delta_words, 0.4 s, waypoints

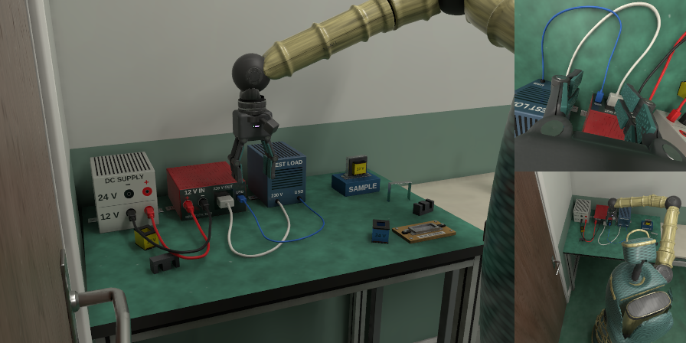R -15 376 1116, 0 100 2, -94 0 -33, 67. Base. Camera 505, 0 32 95, 100 1 0

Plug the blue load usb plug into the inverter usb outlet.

R right 39 up 55 near 37 open 45 B500500500
